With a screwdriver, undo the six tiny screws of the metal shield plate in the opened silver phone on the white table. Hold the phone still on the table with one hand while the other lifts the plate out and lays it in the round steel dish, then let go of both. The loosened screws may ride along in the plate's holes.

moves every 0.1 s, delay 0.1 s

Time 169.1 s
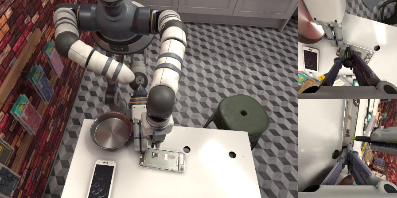C554 R496680328505555417504417445000e433626397 L506663326496600501600504507010e521609391

L500501500498558500500
L500500501497558501500
L500500501497557501500
L501500500497558501500
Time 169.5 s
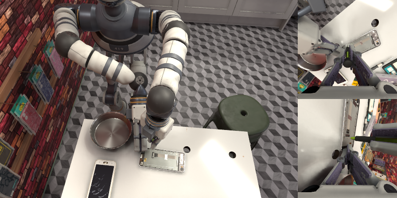C554 R496680328505555417504417445000e433626397 L506664326496600501572504431010e523610391

L501501499498557501500
L501501499498557501500
L500500500498557500500
L501500500497558500500
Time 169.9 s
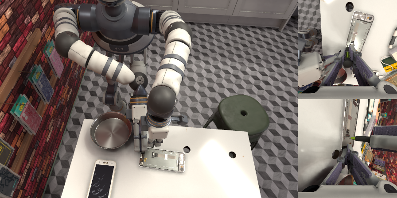C554 R496680328505555417504417445000e433626397 L507664326496600501499501400010e525610391

L501500499498557501500
L501500499498557501500
L500501499498557501500e506506498
L500500499497558501500
